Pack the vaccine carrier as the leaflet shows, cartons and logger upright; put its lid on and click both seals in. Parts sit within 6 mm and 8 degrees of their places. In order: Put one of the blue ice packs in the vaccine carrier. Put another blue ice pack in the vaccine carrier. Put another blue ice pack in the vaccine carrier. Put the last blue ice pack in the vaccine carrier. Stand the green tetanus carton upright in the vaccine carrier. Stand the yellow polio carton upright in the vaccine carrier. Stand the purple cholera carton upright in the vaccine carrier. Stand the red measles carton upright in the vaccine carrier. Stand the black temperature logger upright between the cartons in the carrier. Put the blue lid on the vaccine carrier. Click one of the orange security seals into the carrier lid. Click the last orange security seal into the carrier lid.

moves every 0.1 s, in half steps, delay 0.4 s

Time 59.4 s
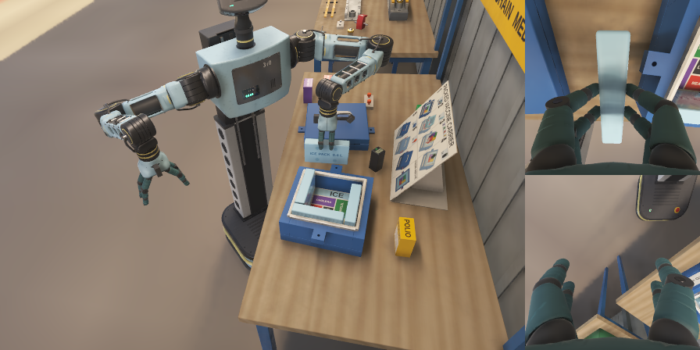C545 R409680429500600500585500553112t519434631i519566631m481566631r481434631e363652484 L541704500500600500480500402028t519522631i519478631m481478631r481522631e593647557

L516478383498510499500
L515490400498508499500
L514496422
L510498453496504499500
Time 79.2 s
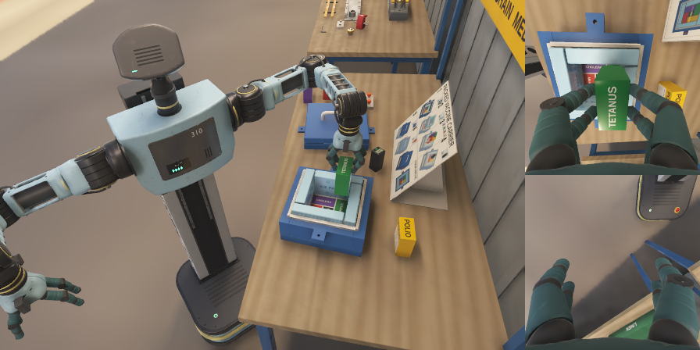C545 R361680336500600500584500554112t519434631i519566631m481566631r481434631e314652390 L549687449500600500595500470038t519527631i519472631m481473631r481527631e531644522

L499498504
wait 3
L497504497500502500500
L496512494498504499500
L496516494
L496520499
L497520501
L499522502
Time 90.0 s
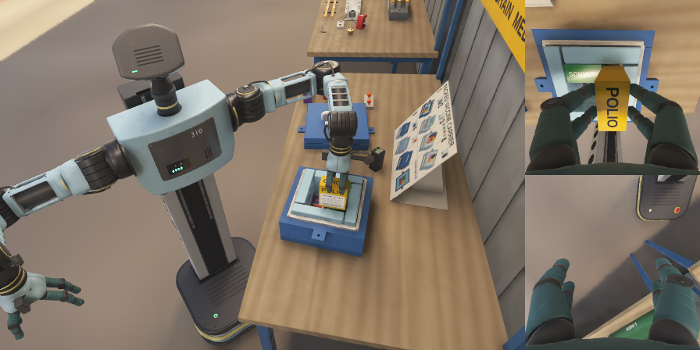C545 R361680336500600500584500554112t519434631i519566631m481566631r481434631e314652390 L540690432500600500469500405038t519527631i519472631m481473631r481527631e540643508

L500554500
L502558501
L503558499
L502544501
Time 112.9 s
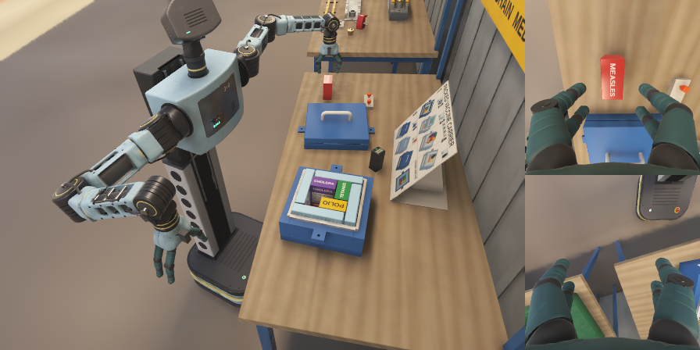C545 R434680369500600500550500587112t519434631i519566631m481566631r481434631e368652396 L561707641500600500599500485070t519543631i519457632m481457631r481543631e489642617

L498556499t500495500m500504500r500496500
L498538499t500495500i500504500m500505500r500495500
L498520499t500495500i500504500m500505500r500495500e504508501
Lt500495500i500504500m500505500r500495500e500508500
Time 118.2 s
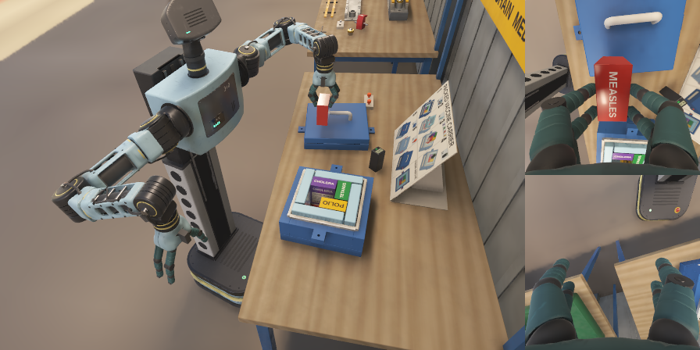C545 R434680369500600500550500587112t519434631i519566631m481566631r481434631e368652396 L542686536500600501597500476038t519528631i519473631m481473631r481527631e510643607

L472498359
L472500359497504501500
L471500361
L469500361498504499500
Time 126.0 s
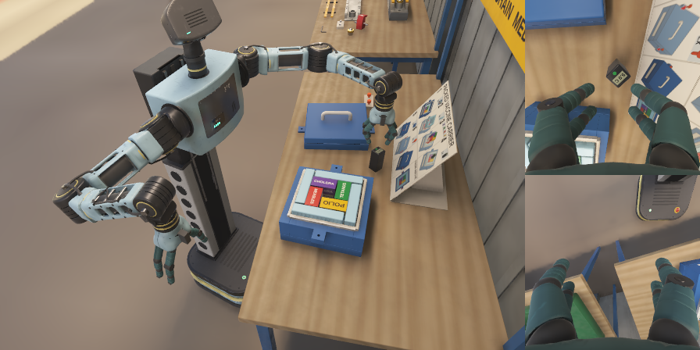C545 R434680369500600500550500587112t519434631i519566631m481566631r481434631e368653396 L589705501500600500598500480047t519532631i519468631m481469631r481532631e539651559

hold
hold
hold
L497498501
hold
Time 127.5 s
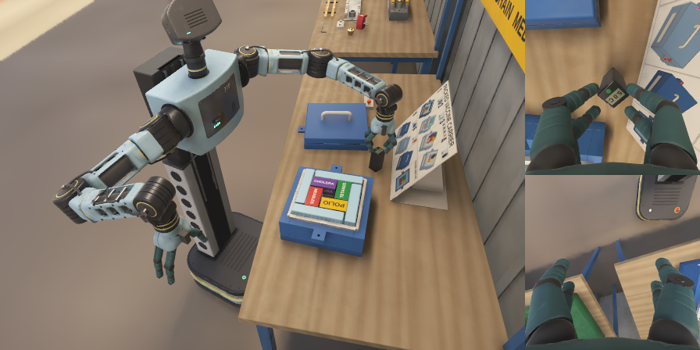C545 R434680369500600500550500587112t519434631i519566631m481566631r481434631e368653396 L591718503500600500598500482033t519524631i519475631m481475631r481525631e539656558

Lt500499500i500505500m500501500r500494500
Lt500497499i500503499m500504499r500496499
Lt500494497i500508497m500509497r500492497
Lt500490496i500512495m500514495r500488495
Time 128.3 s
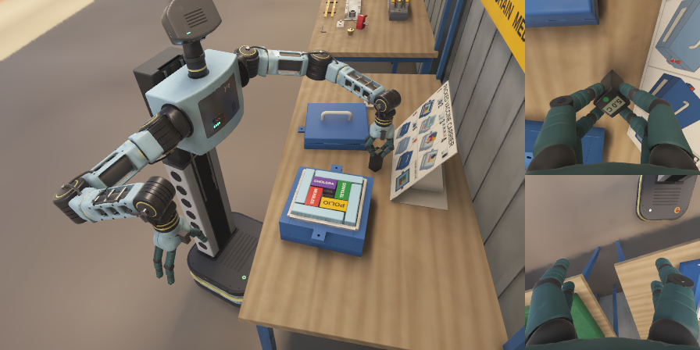C545 R434680369500600500550500587112t519434631i519566631m481566631r481434631e368653396 L591723503500600500598500482017t519516631i519482631m481481631r481517632e539657558

L499450502
L496416499
L491390495
L479376482500494500500
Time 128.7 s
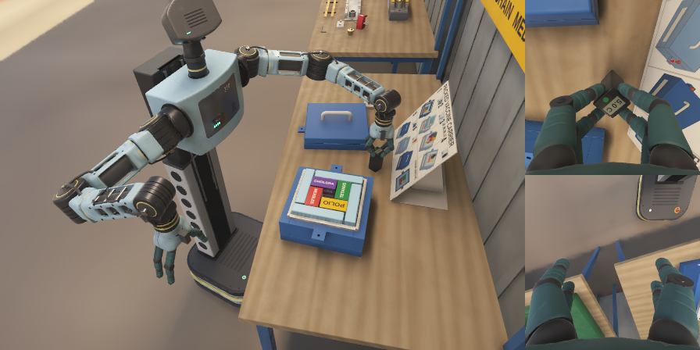C545 R434680369500600500550500587112t519434631i519566631m481566631r481434631e368653396 L591723503500600500598500482015t519514631i519483631m481483631r481516631e539657558

L465376467500488500500
L445392445500482500500e505458480
L430412428500476500500e505466468
L417438415499470502500e501474458
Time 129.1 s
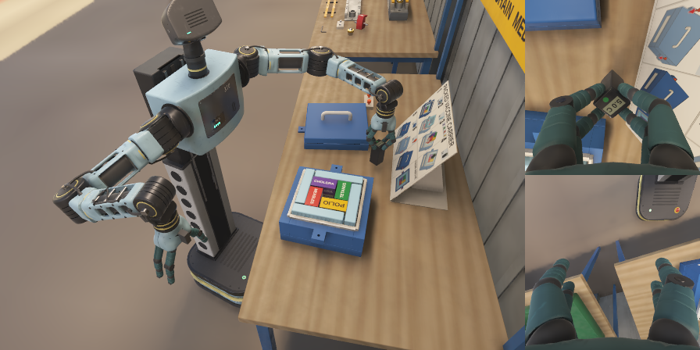C545 R434680369500600500550500587112t519434631i519566631m481566631r481434631e368653396 L590708502500600500598500482015t519514631i519483631m481483631r481516631e539651559

L409460406499466502500
L404478402499464502500
L403490400499464502500
L402496401500464500500
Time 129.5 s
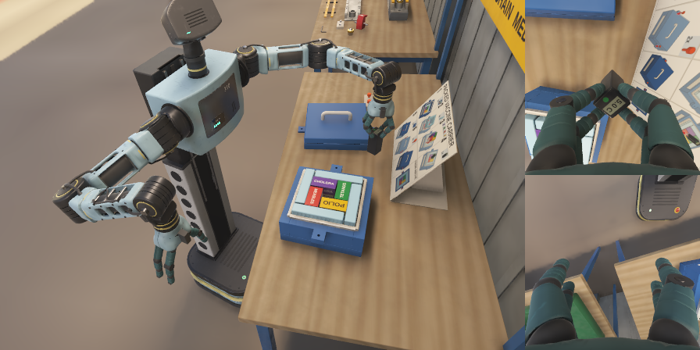C545 R434680369500600500550500587112t519434631i519566631m481566631r481434631e368653396 L583692494501600500600499491015t519514631i519483631m481483631r481516631e540646557

L402498401500464500500
L402498401499466502500
L402498401497468501500
L406500405497470501500
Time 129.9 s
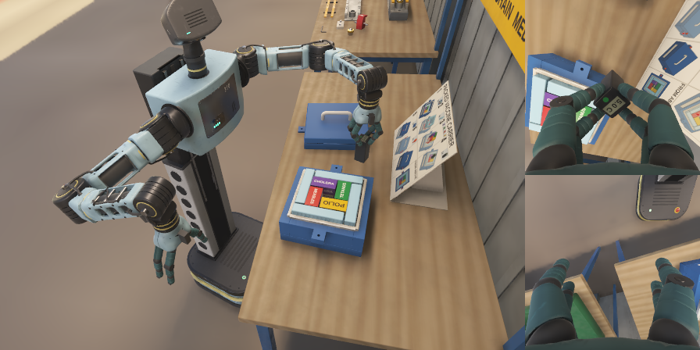C545 R434680369500600500550500587112t519434631i519566631m481566631r481434631e368653396 L565687475500600500599500515015t519514631i519483631m481483631r481516631e540644545

L413500414498474499500
L431498430500480500500
L449498451500488500500
L471498473497494501500
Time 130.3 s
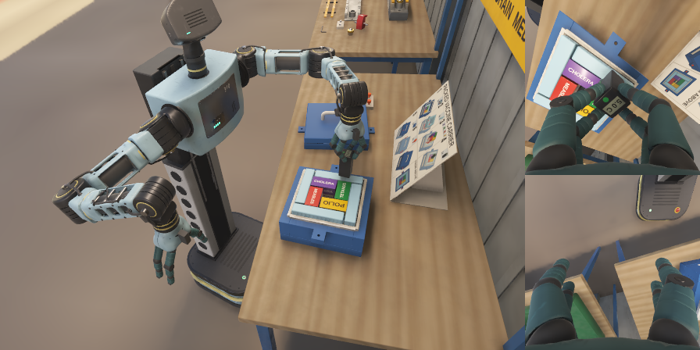C545 R434680369500600500550500587112t519434631i519566631m481566631r481434631e368653396 L550686459500600501595500532015t519514631i519483631m481483631r481516631e538644534

hold
hold
hold
hold
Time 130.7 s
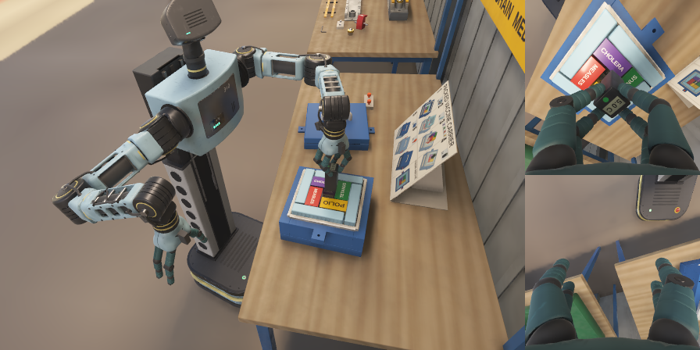C545 R434680369500600500550500587112t519434631i519566631m481566631r481434631e368653396 L537687446500600501590499544015t519514631i519483631m481483631r481516631e533643521

hold
hold
hold
L499498504
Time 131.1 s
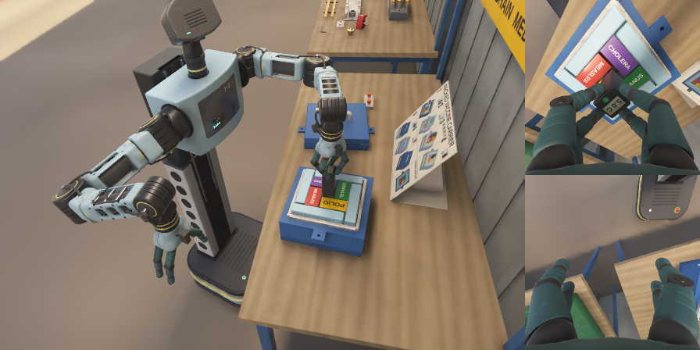C545 R434680369500600500550500587112t519434631i519566631m481566631r481434631e368653396 L536687444500600500589500545015t519514631i519483631m481483631r481516631e533643520

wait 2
L501506504500504500500
L502514507500506500500
L502518507
L503520505
L501520504t499493497i501513495m501513495r501488495
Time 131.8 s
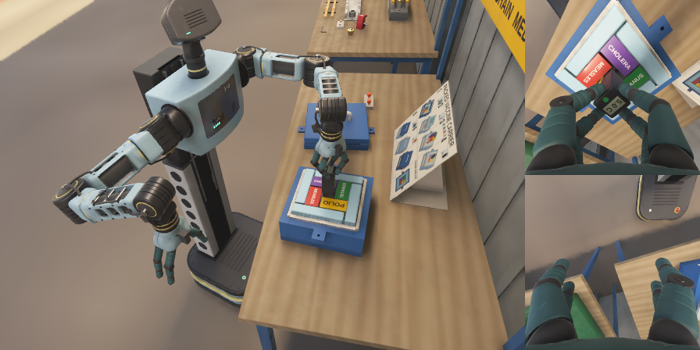C545 R434680369500600500550500587112t519434631i519566631m481566631r481434631e368653396 L536687444500600500589500545015t519514631i519483631m481483631r481516631e533643520

L499522502
L499528504
L499536504
L499546504
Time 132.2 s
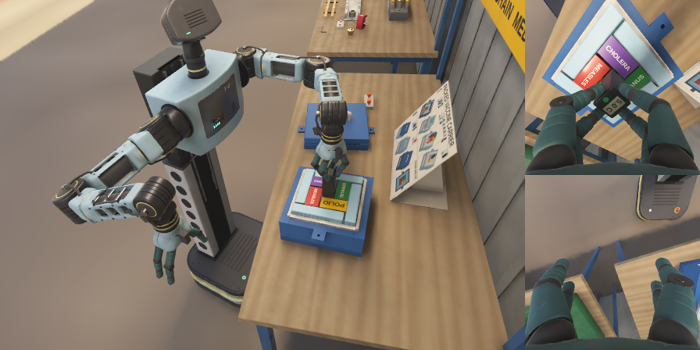C545 R434680369500600500550500587112t519434631i519566631m481566631r481434631e368653396 L536691445500600500590500543015t519515631i519483631m481483631r481516631e533645521

L499554502
L497560501
L497558501
L497546503
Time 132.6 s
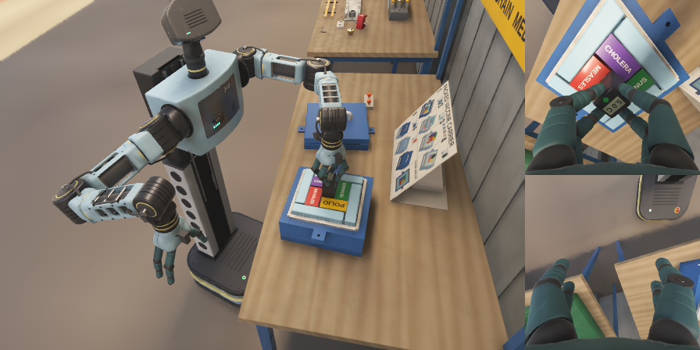C545 R434680369500600500550500587112t519434631i519566631m481566631r481434631e368653396 L536696445500600500590500543015t519515630i519483631m481483631r481516631e533647521

L499530504
L499518504
L499510502
hold
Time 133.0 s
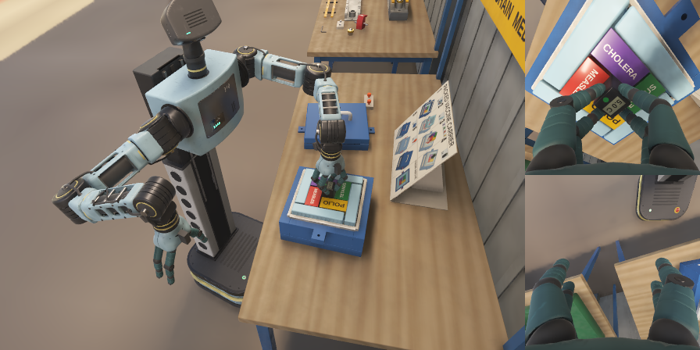C545 R434680369500600500550500587112t519434631i519566631m481566631r481434631e368653396 L536706444500600500590500543015t519515630i519483631m481483631r481516631e533652521

hold
hold
hold
hold
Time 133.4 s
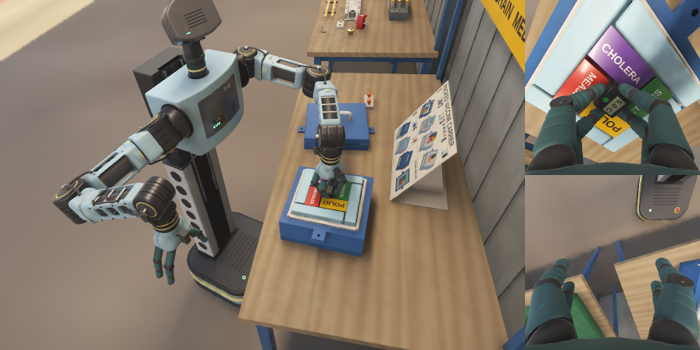C545 R434680369500600500550500587112t519434631i519566631m481566631r481434631e368653396 L536710444500600500590500543015t519515630i519483631m481483631r481516631e533654521

Lt500496499i500506498m500507498r500494498
Lt500499500i500499500m500499500r500499500
L499496504t500502500i500498500m500498500r500502500
L501492504t500504500i500496500m500496500r500504500
L501480511t500512500i500490500m500490500r500511500
L502466524t500515500i500487500m500488500r500513500
L510462558500496500500t500510500i500492500m500493500r500509500
L517466594500492500500t500503500i500497500r500504500
L522476622500486500500
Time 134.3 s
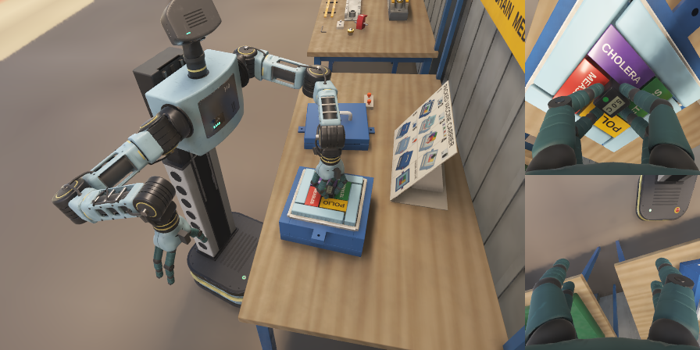C545 R434680369500600500550500587112t519434631i519566631m481566631r481434631e368653396 L536709444500600500590500543021t519517631i519480631m481480631r481518631e533654521

L526484635502480501500
L525492639502474501500
L525496639502470501500
L524498641502466501500
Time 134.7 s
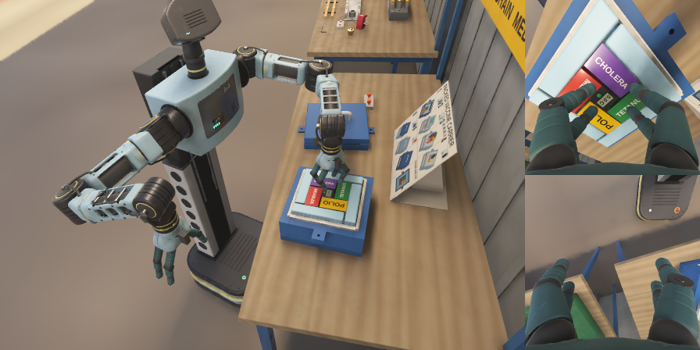C545 R434680369500600501550500587112t519434631i519566631m481566631r481434631e368653396 L538703455500600499589500545043t519530631i519470631m481470631r481529631e538651535

L524500641501464503500
L526500642501462503500
L526500642501462503500
L526500642502460501500
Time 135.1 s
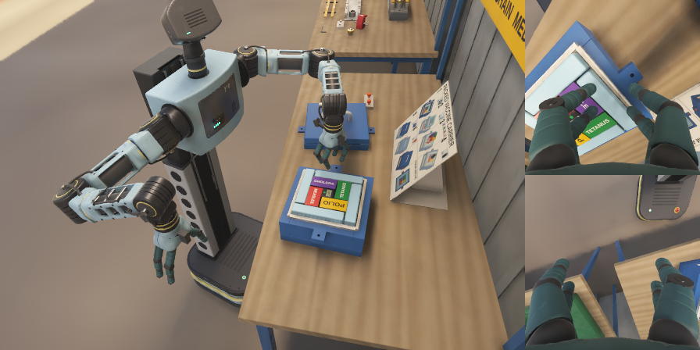C545 R434680369500600500550500587112t519434631i519566631m481566631r481434631e368653396 L542702475501600499583500556042t519529631i519471631m481470631r481529631e540651552

L525500639502460501500
L525500639502460501500
L525502639502460501500
L525500639502462501500
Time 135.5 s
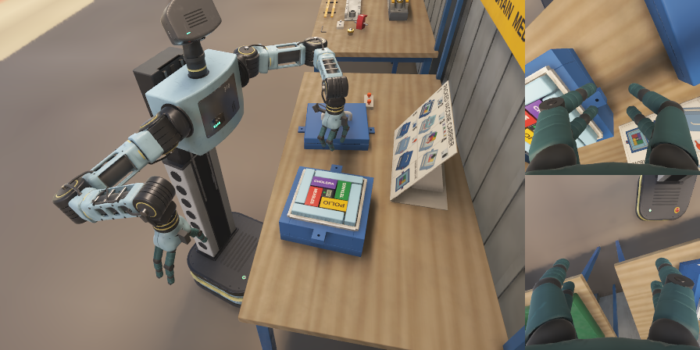C545 R434680369500600500550500587112t519434631i519566631m481566631r481434631e368653396 L547701499500600499568501573042t519529631i519471631m481470631r481529631e535651575

L526500640502462501500
L525500639502464501500
L525502639502466501500
L524504635502470501500
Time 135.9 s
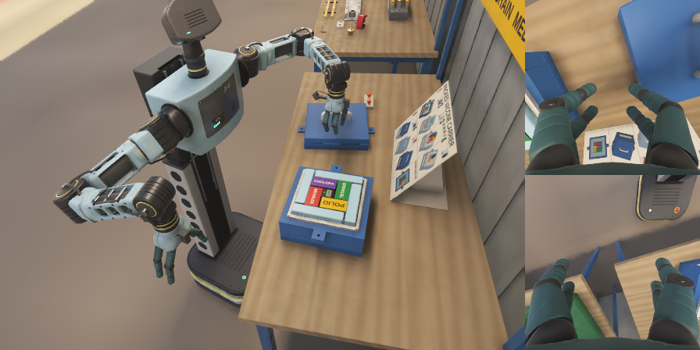C545 R434680369500600500550500587112t519434631i519566631m481566631r481434631e368653396 L552702526500600499546501589042t519529631i519471631m481470631r481529631e521648599

L521506630502474501500
L518510608502480501500e453492526
L513514580503486499500
L507512547503492499500
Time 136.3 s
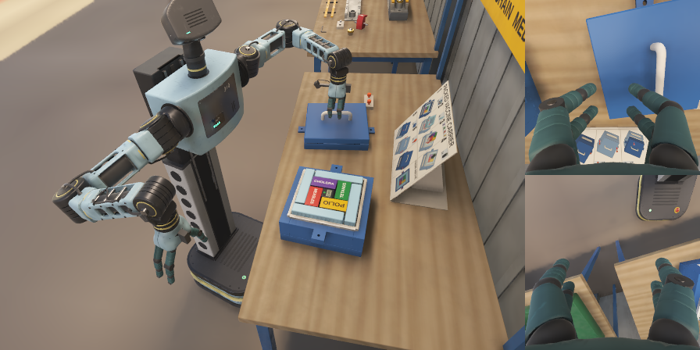C545 R434680369500600500550500587112t519434631i519566631m481566631r481434631e368653396 L557702549500600499527501596042t519529631i519471631m481470631r481529631e507644610

hold
hold
hold
hold
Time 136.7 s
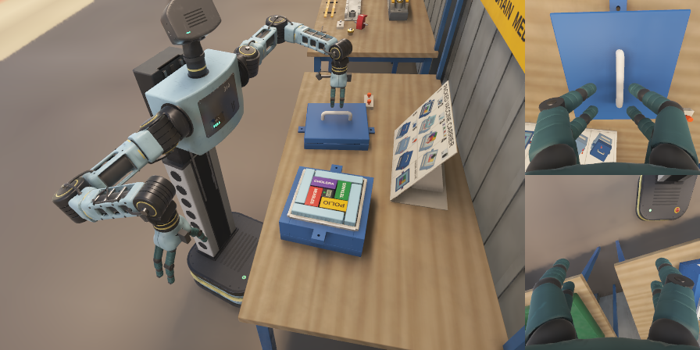C545 R434680369500600500550500587112t519434631i519566631m481566631r481434631e368653396 L560704566500600499516501599042t519529631i519471631m481470631r481529631e500642613

hold
hold
hold
hold
L499500497
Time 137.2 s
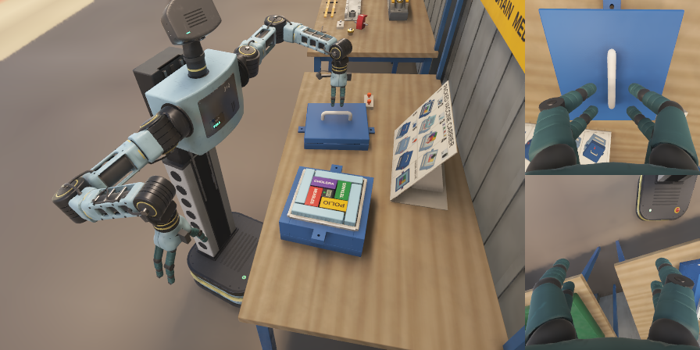C545 R434680369500600500550500587112t519434631i519566631m481566631r481434631e368653396 L561704568500600501515499599042t519529631i519471631m481470631r481529631e499642613

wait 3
L498524499t500495500i500505500m500505500r500495500
L499550497
L499570497t500495500i500505500m500505500r500495500
L500572500t500495500i500505500m500505500r500495500
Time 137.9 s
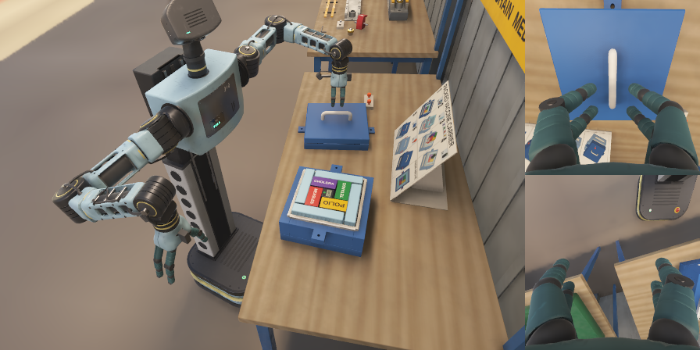C545 R434680369500600500550500587112t519434631i519566631m481566631r481434631e368653396 L561705568500600501515499599042t519529631i519471631m481470631r481529631e500642613

L500558500t500495500i500505500m500505500r500495500
L497538501t500495500i500505500m500505500r500495500
L497520501t500495500i500505500m500505500r500495500
Lt500495500i500505500m500505500r500495500
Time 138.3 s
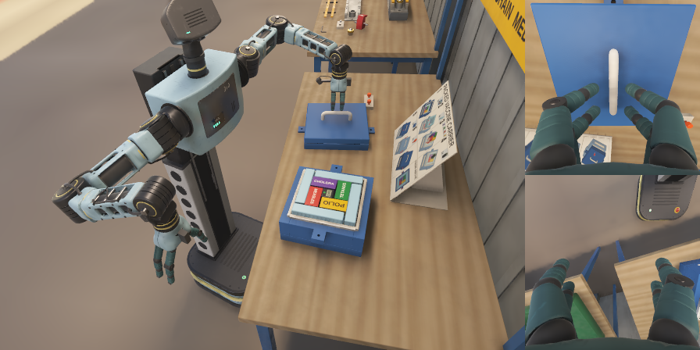C545 R434680369500600500550500587112t519434631i519566631m481566631r481434631e368653396 L561711568500600501515499599033t519524631i519475631m481475631r481525631e501643613

L498502499t500495500i500505500m500505500r500495500
Lt500501500i500505500m500505500r500495500
Lt500501500i500505500m500505500r500499500
Li500505500m500505500r500501500
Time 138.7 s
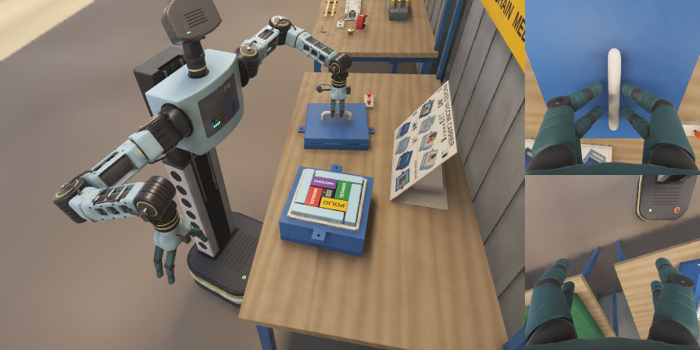C545 R434680369500600500550500587112t519434631i519566631m481566631r481434631e368653396 L561720568500600501515499599020t519518631i519481631m481481631r481519631e503643612

Li500499500m500506500
Lt500491497i500512495m500512495r500486495
Lt500483492i500524487m500523487r500473487
Lt500477488i500532480m500532479r500464479
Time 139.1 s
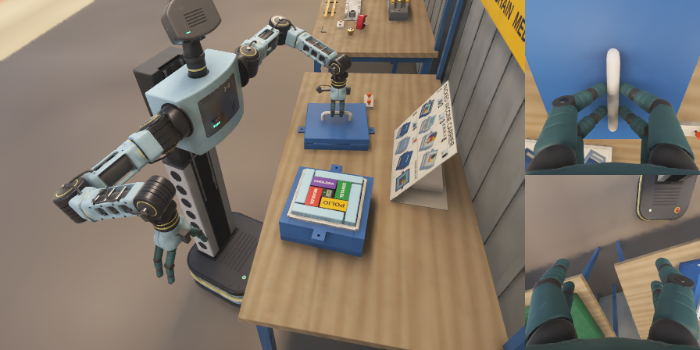C545 R434680369500600500550500587112t519434631i519566631m481566631r481434631e368653396 L561720567500600500515500599015t519517631i519486631m481486631r481516631e503643612

hold
L497494501t500480490
L497474501r500467480
L498448499
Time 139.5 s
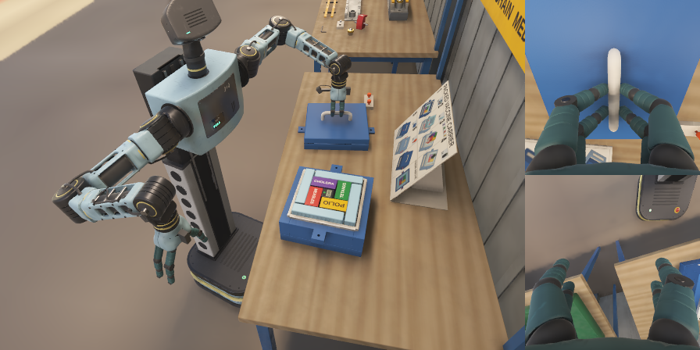C545 R434680369500600500550500587112t519434631i519566631m481566631r481434631e368653396 L561720567500600500515500599010t519515630i519488630m481489631r481515631e503643612

L497410497498506499500
L495380490500512500500
L491366471500522500500
L488368447500532500500
L483388420500540500500
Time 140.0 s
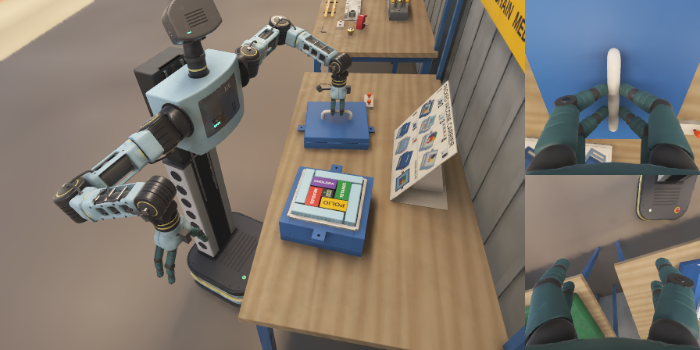C545 R435680369500600500550500587112t519434631i519566631m481566631r481434631e368653396 L561717567500600500515500599010t519514630i519488630m481489631r481514631e502643612

L479412400500544500500
L475438386500546500500
L473458381500548500500
L473474381500548500500e574510443
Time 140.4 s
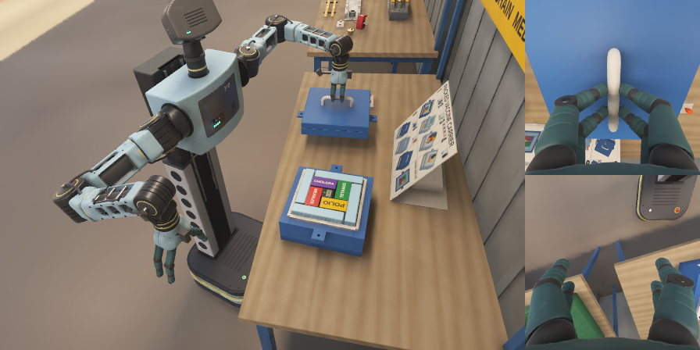C545 R434680370500600500550500587112t519434631i519566631m481566631r481434631e368653396 L560697563500600500525500597010t519514630i519489630m481489631r481514631e501642612

Re500496500 L474486383498548499500e572504438
L475492386498548499500e569504433
L474496390498548499500e567504428
L473496392500548500500e562504422
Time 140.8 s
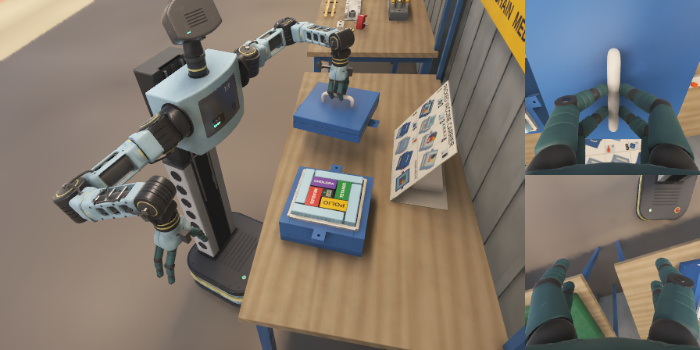C545 R435680369500600500550500587112t519434631i519566631m481566631r481434631e368653396 L557685545500600501550500586010t519514630i519489630m481489631r481514631e512644606

L475496392500548500500e558502416
L475494392498548499500
L475494392498548499500
L475494392498548499500
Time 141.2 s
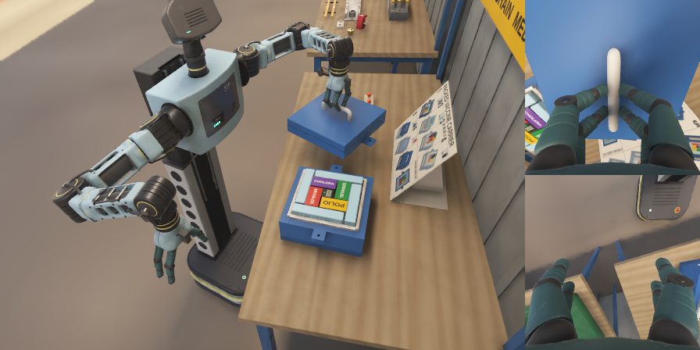C545 R434680369500600500550500587112t519434631i519566631m481566631r481434631e368653396 L552684523500600500575500566010t519514630i519489630m481489631r481514631e527645591

L475494392500546500500
L476494390498546499500
L475496388498548499500
L474496383498548499500
